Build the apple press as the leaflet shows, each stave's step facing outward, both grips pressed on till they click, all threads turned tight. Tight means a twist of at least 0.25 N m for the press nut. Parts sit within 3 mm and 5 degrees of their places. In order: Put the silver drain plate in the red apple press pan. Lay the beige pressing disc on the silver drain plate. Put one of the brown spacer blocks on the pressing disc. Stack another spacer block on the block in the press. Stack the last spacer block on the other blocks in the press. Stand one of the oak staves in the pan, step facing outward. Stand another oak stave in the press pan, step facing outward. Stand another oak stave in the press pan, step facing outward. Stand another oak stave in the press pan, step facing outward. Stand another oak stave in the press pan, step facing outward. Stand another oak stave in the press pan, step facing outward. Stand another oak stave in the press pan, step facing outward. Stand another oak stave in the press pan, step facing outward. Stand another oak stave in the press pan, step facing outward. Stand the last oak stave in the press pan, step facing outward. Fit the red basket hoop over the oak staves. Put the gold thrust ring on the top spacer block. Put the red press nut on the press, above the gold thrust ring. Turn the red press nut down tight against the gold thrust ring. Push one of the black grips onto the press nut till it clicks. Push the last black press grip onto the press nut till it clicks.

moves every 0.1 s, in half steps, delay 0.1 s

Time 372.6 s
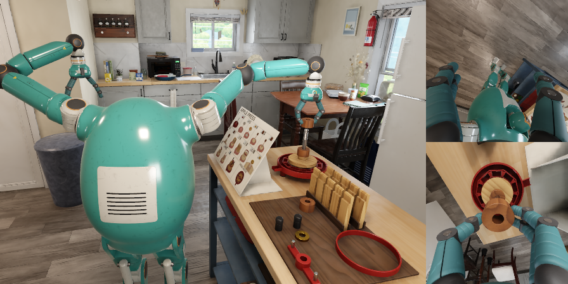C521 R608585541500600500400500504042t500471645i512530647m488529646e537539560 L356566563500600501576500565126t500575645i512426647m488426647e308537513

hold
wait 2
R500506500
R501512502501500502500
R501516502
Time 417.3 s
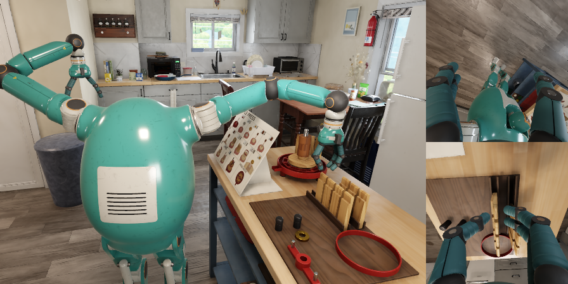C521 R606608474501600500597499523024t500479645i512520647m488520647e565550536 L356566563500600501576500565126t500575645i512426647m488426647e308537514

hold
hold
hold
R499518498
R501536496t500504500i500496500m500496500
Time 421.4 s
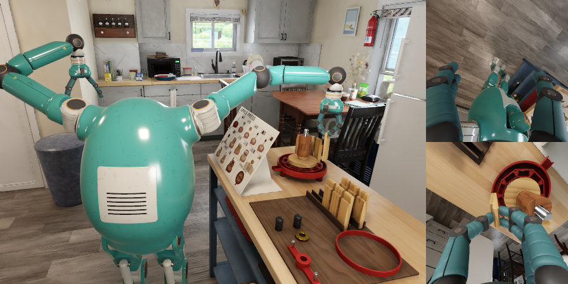C521 R626594529500600499415500553004t500488644i512509646m488509646e554540546 L356566563500600501576500565126t500575645i512426647m488426647e308537514

R507528515500482500500
R503520503
R500506500
hold
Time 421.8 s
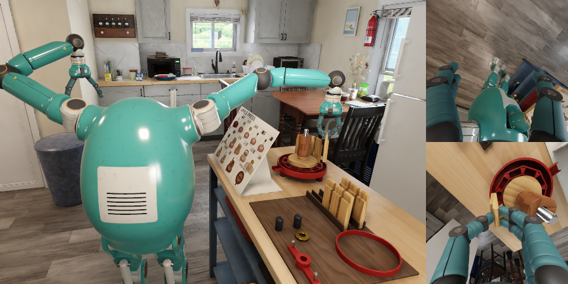C521 R628598533500600500407500536004t500488644i512509646m488509646e555542546 L356566563500600501576500565126t500575645i512426647m488426647e308537514

hold
hold
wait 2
R491508505501500502500
R484516509501502504500
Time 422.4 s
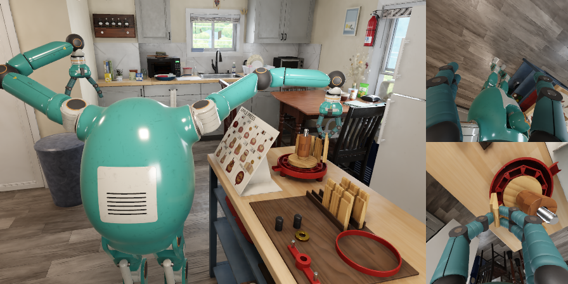C521 R628598533500600500407500536004t500488644i512509646m488509646e554541546 L356566563500600501576500565126t500575645i512426647m488426647e308537514

R486524509501504504500
R491530505501504502500
R497528503
R501524502
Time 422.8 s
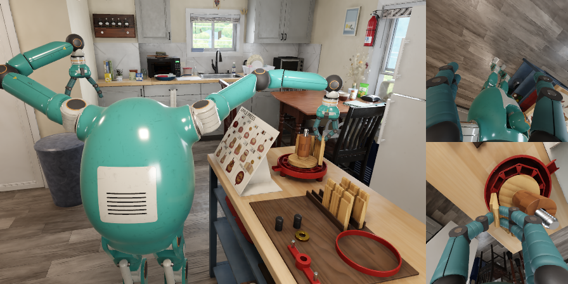C521 R625603535498600501408498538004t500488644i512509646m488509646e553543548 L356566563500600501576500565126t500575645i512426647m488426647e308537514

R502522499
R501520497
R502512499
R500504500
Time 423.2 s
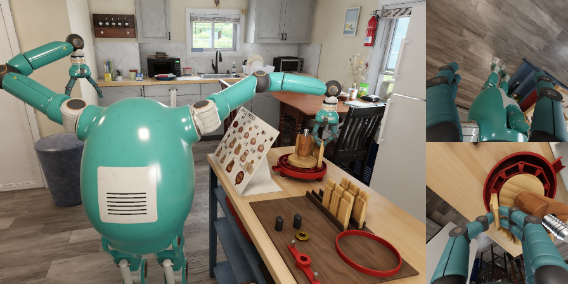C521 R625608535498600501408498538004t500488644i512509646m488509646e553545549 L356566563500600501576500565126t500575645i512426647m488426647e308537514

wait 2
Rt500520490i500483492m500484493
Rt500507497i500494498m500494498
R502500499t500499500i500501500m500501500
Rt500498500i500502500m500502500
Rt500498500i500503500m500503500
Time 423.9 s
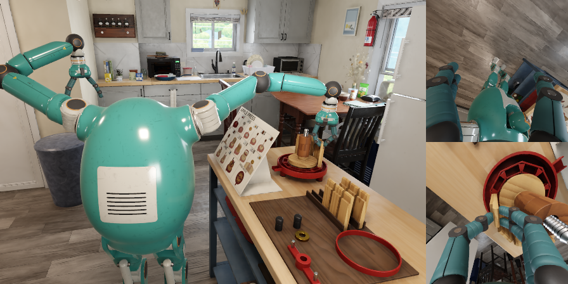C521 R625608535498600501408498538006t500487645i512510647m488510646e554545549 L356566563500600501576500565126t500575645i512426647m488426647e308537514

hold
hold
Ri500502500m500501500
Ri500502500m500502500
hold
Rt500499500
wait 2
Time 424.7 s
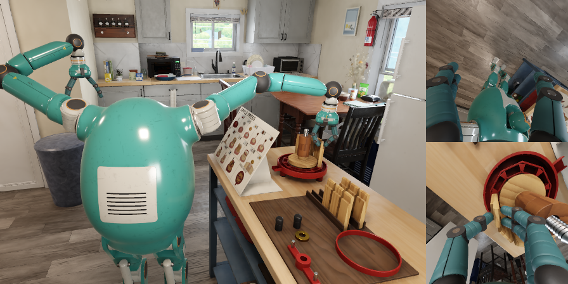C521 R625609535498600501408498538013t500485645i512514647m488515647e554545549 L356566563500600501576500565126t500575645i512426647m488426647e308537514

R500484500t500498501i500502500m500502500
R501468497
R501464489500498500500
R499466477500494500500t500496500i500504500m500504500
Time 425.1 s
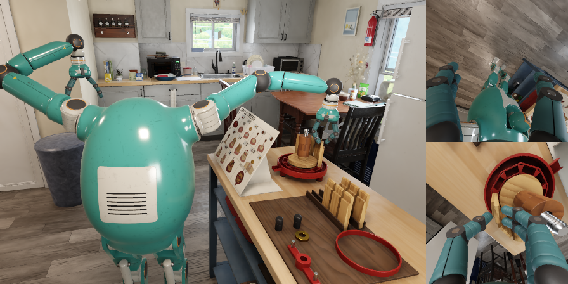C521 R625604535498600500408498538016t500483646i512516647m488516647e554544548 L356566563500600501576500565126t500575645i512426647m488426647e308537514

R498478454500488500500
R497492432500482500500
R497502411500478500500
R495506399499474498500
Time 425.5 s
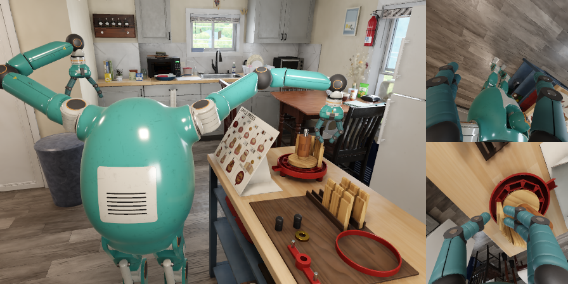C521 R625600523498600500404498528023t500479646i512519647m488520647e555541545 L356566563500600500576500565126t500575645i512426647m488426647e308537514

R496508394499472498500
R496508396500472500500
R496510396500472500500
R496510394499472498500
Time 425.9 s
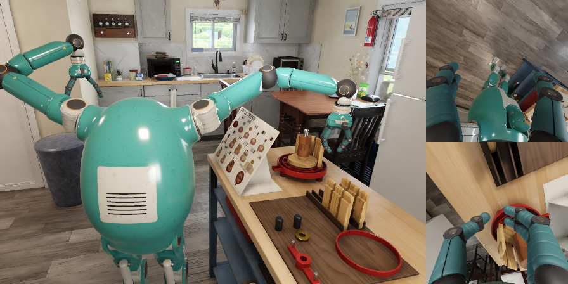C521 R624602500499600500400499508024t500479646i512519647m488520647e559538537 L356566563500600501576500565126t500575645i512426647m488426647e308537514

R496510394499474498500
R496510396499474498500
R497512404499476498500
R497516419499478498500
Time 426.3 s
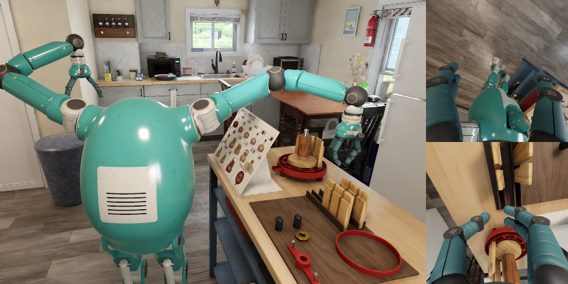C521 R623604477500600500401500488024t500479646i512519647m488520647e566538526 L356566563500600501576500565126t500575645i512426647m488426647e308537514

R496520442500484500500
R499520465500490500500
R499514484
hold
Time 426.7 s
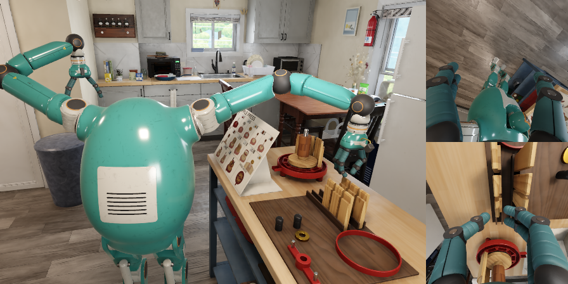C521 R623608466500600500403500477024t500479646i512519647m488520647e569540517 L356566563500600501576500565126t500575645i512426647m488426647e308537514

hold
hold
hold
R502516499
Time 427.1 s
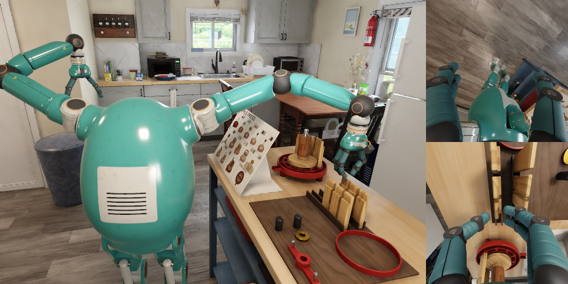C521 R623609466500600500403500477024t500479646i512519647m488520647e570540517 L356566563500600501576500565126t500575645i512426647m488426647e308537514

R502534499t500505500i500495500m500496500
R500536500i500494500m500495500
R500528500t500506500i500494500m500495500
R500516500t500506500i500494500m500495500
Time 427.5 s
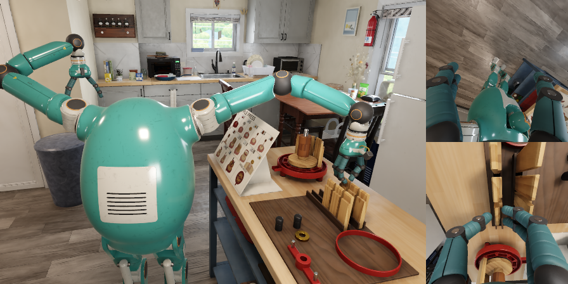C521 R623615466500600500403500477016t500483646i512515647m488516647e570541516 L356566563500600501576500565126t500575645i512426647m488426647e308537514

Rt500505500i500494500m500495500
Rt500505500i500494500m500495500
Rt500501500i500499500m500495500
R501500502t500507497i500494497m500496498
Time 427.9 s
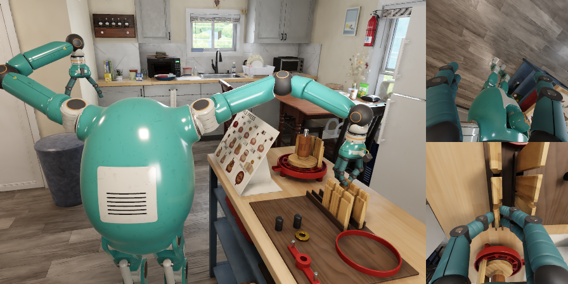C521 R623616466500600500403500477007t500487646i512511648m488512647e570541515 L356566563500600501576500565126t500575645i512426647m488426647e308537514

Rt500518491i500486493m500488494
Rt500527484i500478489m500481490
Rt500529482i500477488m500479489
R500496500t500528483
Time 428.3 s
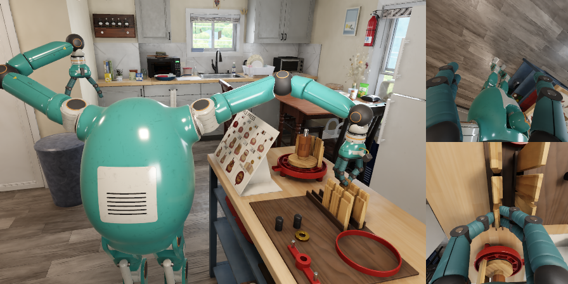C521 R623616466500600500403500477004t500489645i512510647m488511646e570541515 L356566563500600501576500565126t500575645i512426647m488426647e308537514

R500484500
R500468500t500527484
R501456502500498500500
R501452508500492500500
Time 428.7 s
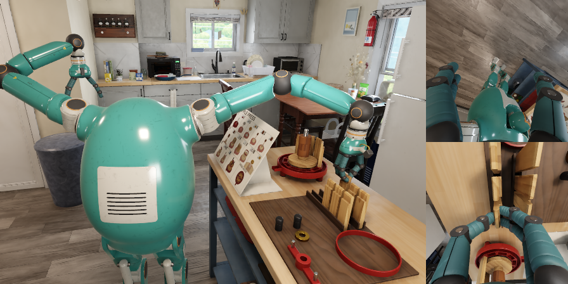C521 R623612466500600500403500477004t500489645i512510647m488511646e570540516 L356566563500600501576500565126t500575645i512426647m488426647e308537514

R499460523500476500500
R496470541500460500500
R495478556500448500500
R496482566500438500500
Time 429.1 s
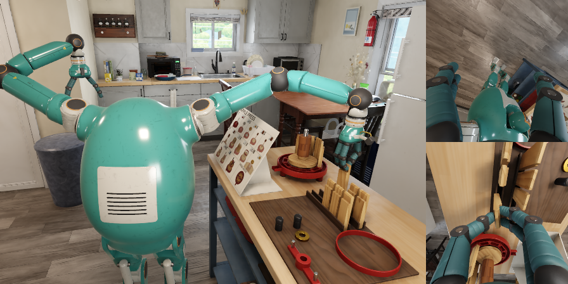C521 R623603472500600500410500456004t500490645i512510647m488511646e568538520 L356566563500600501576500565126t500575645i512426647m488426647e308537514

R496484566500436500500
R497484568500436500500
R496486566501436502500
R497486568501436502500
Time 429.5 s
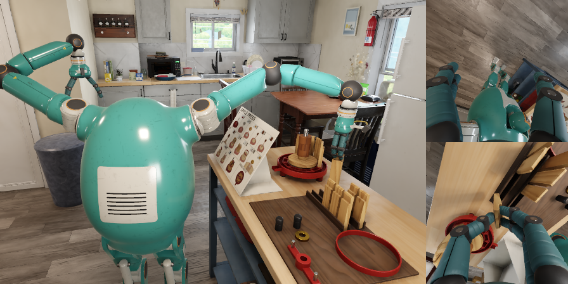C521 R622600487500600500441500419004t500490645i512510647m488511646e562534529 L356566563500600501576500565126t500575645i512426647m488426647e308537514

R497484568500436500500
R496484566500436500500
R496486566500436500500
R496486566500436500500
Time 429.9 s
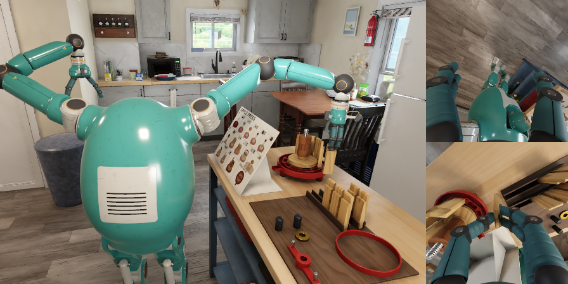C521 R621597502500600500486500401004t500490645i512510647m488511646e556529535 L356566563500600501576500565126t500575645i512426647m488426647e308537514

R496484566500436500500
R496486566500436500500
R497494564500440500500
R498504559503444501500
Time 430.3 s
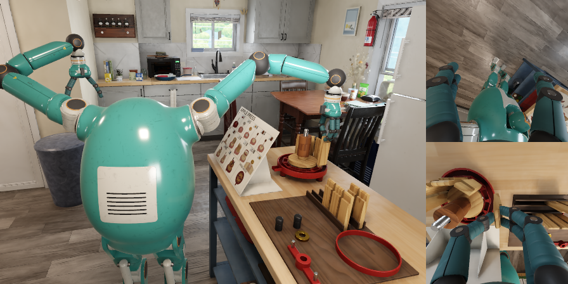C521 R620594516501600499534499406004t500490645i512510647m488511646e550525539 L356566563500600501576500565126t500575645i512426647m488426647e308537514

R498518539503464501500e495504510
R499526515500484500500
R501520502
hold
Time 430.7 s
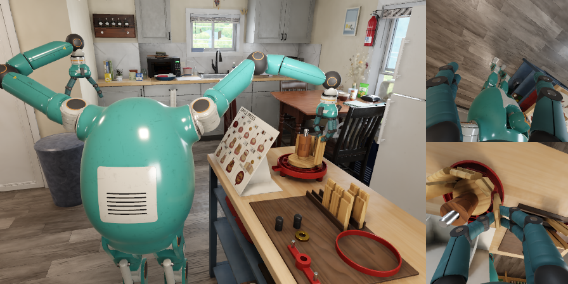C521 R619598523500600500555500416004t500490645i512510647m488511646e548525541 L356566563500600501576500565126t500575645i512426647m488426647e308537513

hold
hold
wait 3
R496508508499502498500
R492518515497504497500
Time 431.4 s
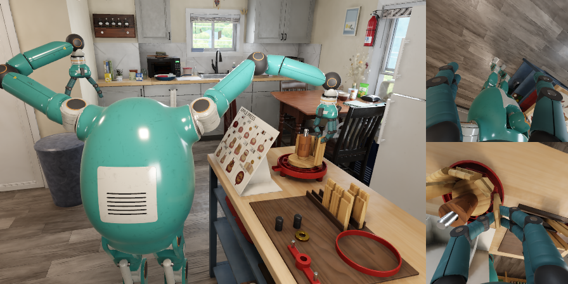C521 R619598523500600500554499416004t500490645i512510647m488511646e549525541 L356566563500600501576500565126t500575645i512426647m488426647e308537513

R492526513497504497500
R495528506
R499528503500502500500
R499524503
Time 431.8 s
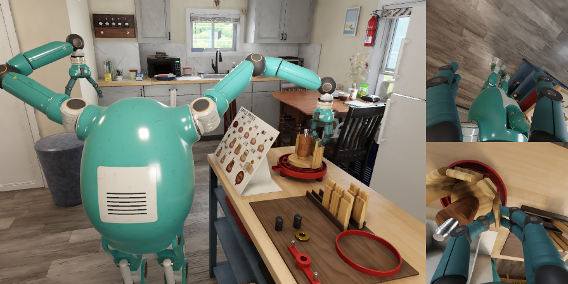C521 R618604526502600498552497415004t500490645i512510647m488511646e547527544 L356566563500600500576500565126t500575645i512426647m488426647e308537513

R499522503
R498520501
R500512500
hold
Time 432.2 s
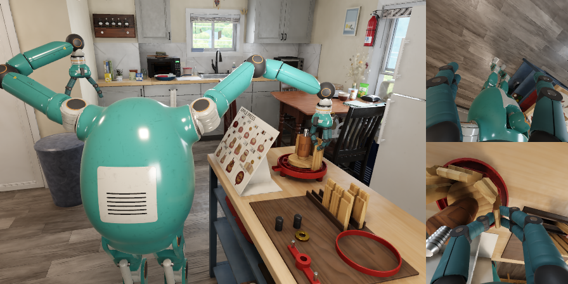C521 R618608526502600498552497414004t500490645i512510647m488511646e548528545 L356566563500600501576500565126t500575645i512426647m488426647e308537513

R500502500
hold
Rt500521489i500482491m500484492
Rt500507497i500494498m500494498
Rt500499500i500501500m500501500
Rt500498500i500502500m500502500
Rt500498500i500503500m500503500
hold
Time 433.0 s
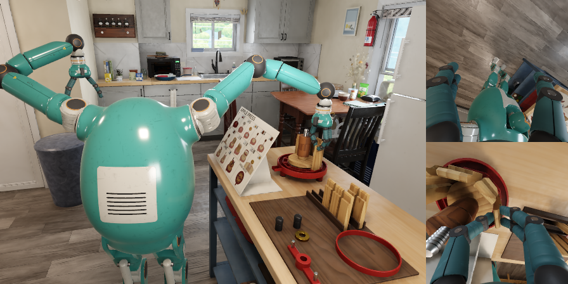C521 R618608526502600498552497414008t500487645i512512647m488512646e548529545 L356566563500600501576500565126t500575645i512426647m488426647e308537513

Rm500501500
R502500499m500499500
hold
hold
Rt500499500i500501500m500501500
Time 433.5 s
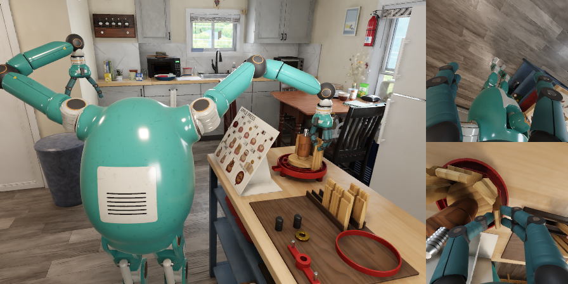C521 R618609526502600498552498414011t500486645i512514647m488513646e548529545 L356566563500600501576500565126t500575645i512426647m488426647e308537513

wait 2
R500484500t500498500i500502500m500502500
R499468498
R497460490500508500500t500498500
R497464476500520500500t500496500i500504499m500504500
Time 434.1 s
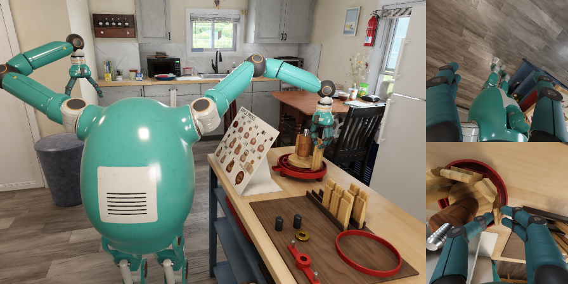C521 R618605526502600498552498414014t500484645i512515647m488515646e547527544 L356566563500600501576500565126t500575645i512426647m488426647e308537513

R494478456500538500500t500495500m500504500
R491492438500554500500i500504500
R489502426501564502500
R488506424501566502500
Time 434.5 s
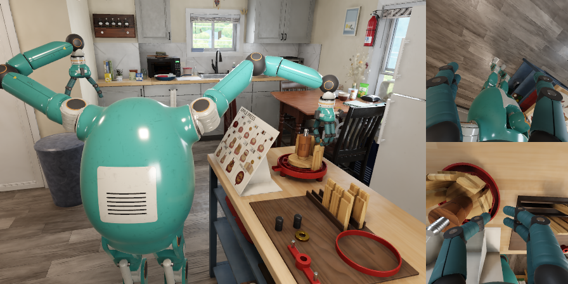C521 R617600517502600498527498404023t500480645i512519646m488519646e548526543 L356566563500600501576500565126t500575645i512426647m488426647e308537513

R490508421500566500500
R488508424500566500500
R488508422500566500500
R490508421500566500500
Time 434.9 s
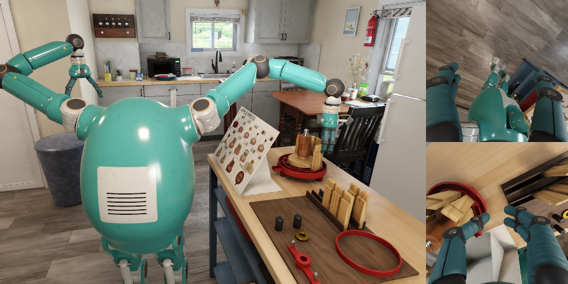C521 R614601500500600498477499403024t500479645i512520647m488519646e552529540 L356566563500600501576500565126t500575645i512426647m488426647e308537513

R490508421500566500500
R488508424502564499500
R488506424502564499500
R488508424500566500500
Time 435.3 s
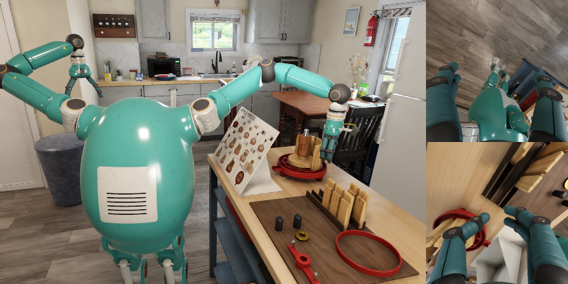C521 R612603483500600500433500425024t500479645i512520647m488519646e559532533 L356566563500600501576500565126t500575645i512426647m488426647e308537513

R489510426499564498500
R488514430499560498500
R492520448500544500500
R495522470500526500500
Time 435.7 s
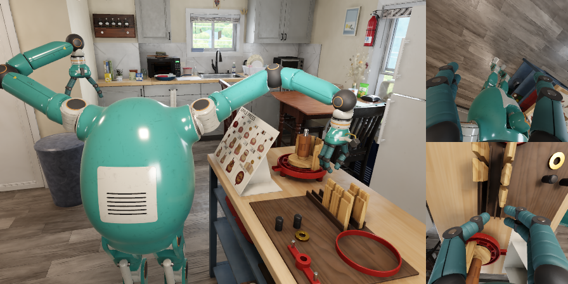C521 R609605467501600500406501465024t500479645i512520647m488519646e565536525 L356566563500600501576500565126t500575645i512426647m488426647e308537513

R498514488500512500500
hold
R500500500
hold
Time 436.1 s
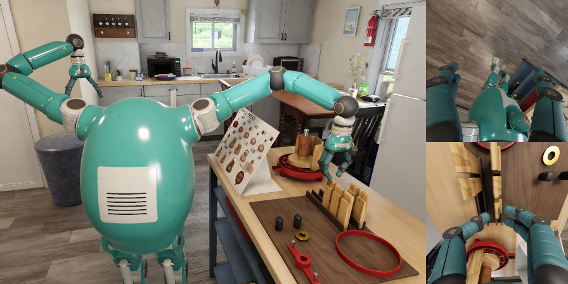C521 R609609463500600500403500478024t500479645i512520647m488519646e567537522 L356566563500600501576500565126t500575645i512426647m488426647e308537513

hold
R499518498
R499534498t500504500i500496500m500496500
R500536500i500495500
R500530500t500504500i500495500m500496500
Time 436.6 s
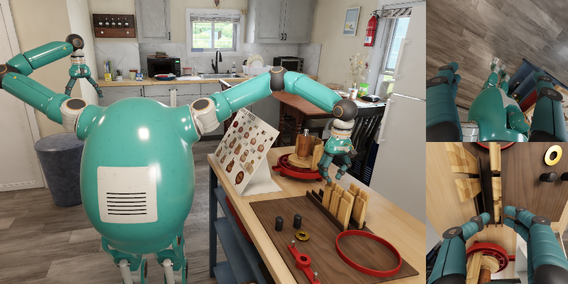C521 R609612462500600500403500477023t500480645i512520647m488519646e567538522 L356566563500600501576500565126t500575645i512426647m488426647e308537513

R500516500t500504500i500495500m500496500
R500504500t500504500i500495500m500496500
Rt500504500i500495500m500496500
Rt500504500i500495500m500496500
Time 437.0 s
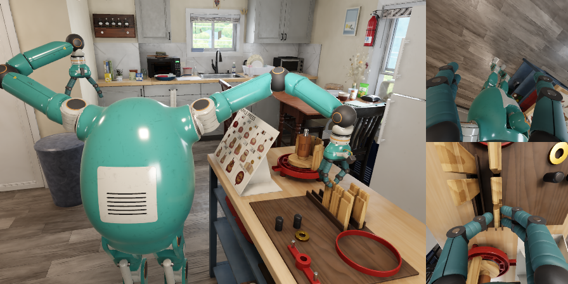C521 R609616462500600500403500477012t500485645i512513647m488514646e568538521 L356566563500600501576500565126t500575645i512426647m488426647e308537513

Rt500504500i500494500m500496500
Rt500499500i500500499m500495500
Rt500510495i500492496m500493497
Rt500521489i500484492m500486493
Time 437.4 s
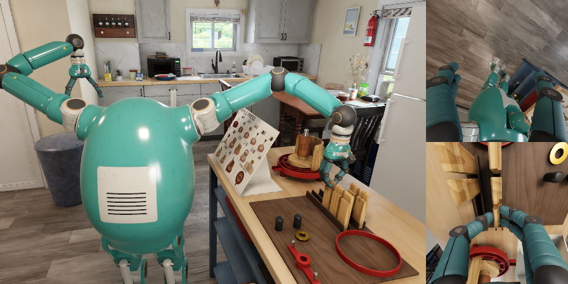C521 R609616462500600500403500477008t500486646i512511647m488511647e567538521 L356566563500600501576500565126t500575645i512426647m488426647e308537513

R500498500t500529483i500478489m500480489
R500484500
R500466500i500478489
R499456504500502500500
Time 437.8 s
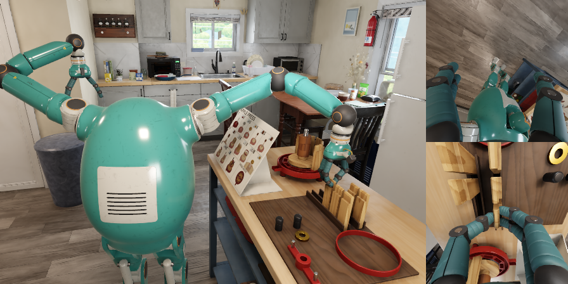C521 R609615462500600500403500477004t500489645i512510646m488509646e567538521 L356566563500600501576500565126t500575645i512426647m488426647e308537513

R498454513500504500500t500526485
R493462532500512500500
R487472552500520500500
R482478577500528500500e465498568
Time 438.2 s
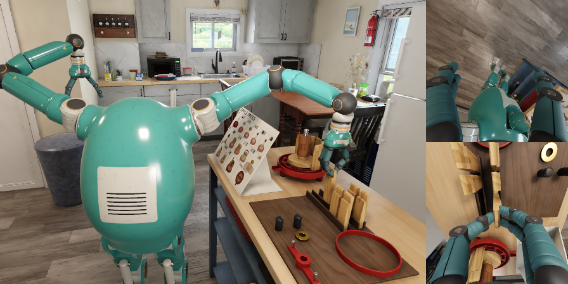C521 R608606466500600500402500482004t500489644i512510646m488510646e565536525 L356566563500600501576500565126t500575645i512426647m488426647e308537513

R478482597500534500500
R475486607501538502500
R473486607501540502500
R475486605501540502500
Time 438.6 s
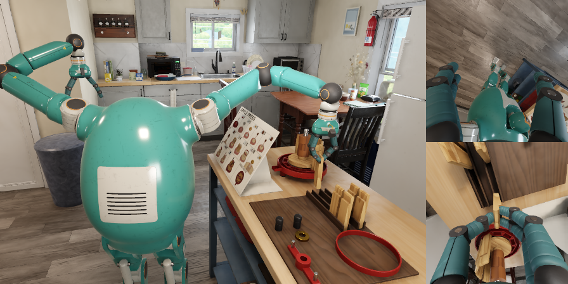C521 R603602485501600500400501506004t500489644i512510646m488510646e555536542 L356566563500600501576500565126t500575645i512426647m488426647e308537513

R475486607501540502500
R475486607500540500500
R475486607500538500500
R480486607501538502500
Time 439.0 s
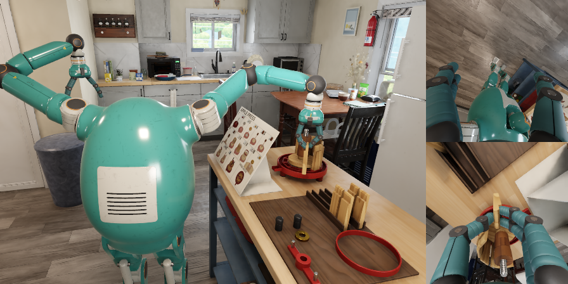C521 R598599509501600499407501536004t500489644i512510646m488510646e541539557 L356566563500600501576500565126t500575645i512426647m488426647e308537513

R486486607503540501500
R492486607502540499500
R499486601500538500500
R503490577500528500500
